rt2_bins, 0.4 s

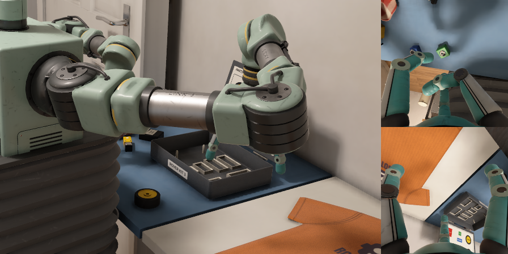R 360 -352 981, 0 0 -100, 0 100 0, 142, tips 0 -82 147, 71 41 147, -71 41 147. L 332 131 849, -9 19 -98, 42 -88 -21, 43, tips 0 -28 102, 26 -15 146, -26 -15 146. Base. Camera -532 -1134 1494, 63 68 -37, 75 -66 6

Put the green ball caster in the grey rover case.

0 128 128 128 128 128 128 0 128 128 128 128 128 128 128 128 128 128 130 117 128 128 131 177 128 128 128 128 128 128 128 128 128 128 128 128
